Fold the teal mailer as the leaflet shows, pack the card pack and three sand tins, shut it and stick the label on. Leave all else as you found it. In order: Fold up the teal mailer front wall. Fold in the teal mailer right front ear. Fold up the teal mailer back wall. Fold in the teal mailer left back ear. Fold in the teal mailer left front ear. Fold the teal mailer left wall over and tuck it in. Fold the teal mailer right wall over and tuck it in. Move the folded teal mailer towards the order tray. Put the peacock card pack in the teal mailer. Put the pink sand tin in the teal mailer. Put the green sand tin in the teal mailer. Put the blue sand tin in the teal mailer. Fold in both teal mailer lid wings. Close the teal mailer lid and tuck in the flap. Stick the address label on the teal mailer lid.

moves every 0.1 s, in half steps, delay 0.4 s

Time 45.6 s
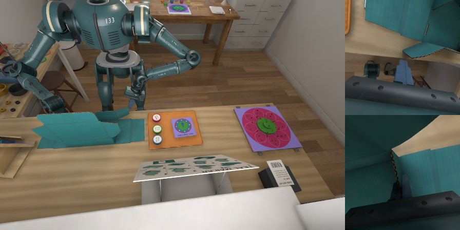C554 R377691348503596471400501491002e318639411 L443690399463590476409459490000e533630438

L475488401513506501500
L443490420514506502500
L416496447516506501500e419508425
L406502478516506501500e421510438
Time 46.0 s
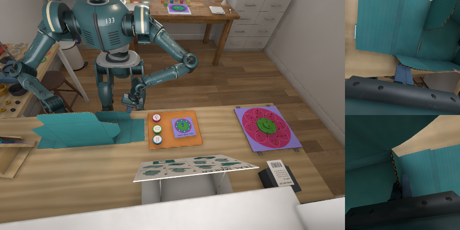C554 R377691347503596471400500491002e318639411 L445688381463591480409460490000e529628430

L414508513511506502500e440512461
L431514534507504501500e461514480
L451516542504502501500
L467514532
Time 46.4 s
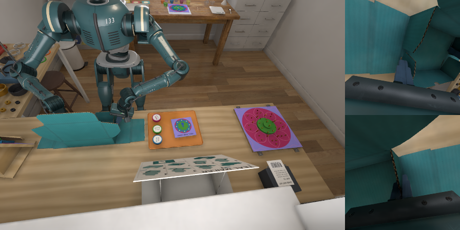C554 R377691347503596471400500491002e318639411 L430687370461592492409460490000e513630415

L485508516
L497504500
L508502488
L522498474500500500500
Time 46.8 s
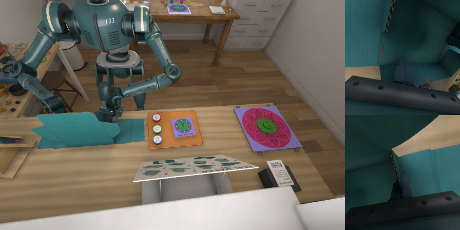C554 R377691347503596471400500490002e318639411 L419689377460591496409460490000e507632412

L541490456499498499500
L557484450496496499500
L572478466490496499500
L573480497484494499500
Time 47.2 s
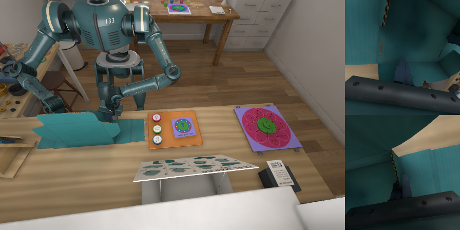C554 R377691347503596471400500490002e318639411 L420689376460591496409459490000e508632413

L560490539479490497500
L537500572479490497500e565492560
L511502594487494499500e546498551
L487500594494496500500e521508530
